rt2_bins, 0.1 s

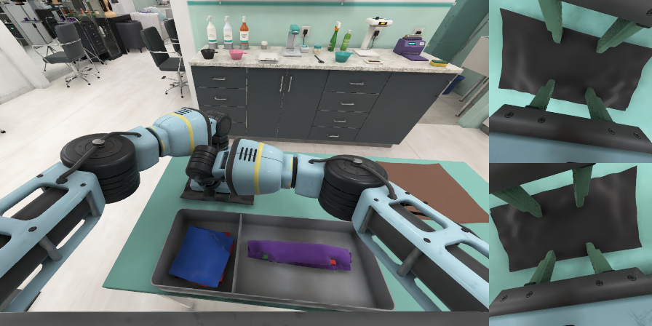R 512 92 843, 21 -2 -98, -10 -100 0, 59. L 597 87 842, -21 1 -98, 11 99 -1, 59. Base. Head 0 46. Camera 179 0 1347, 70 0 -72, 0 -100 0

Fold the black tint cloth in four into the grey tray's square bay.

0 128 128 127 128 128 128 118 128 128 128 128 128 128 117 128 128 128 128 128
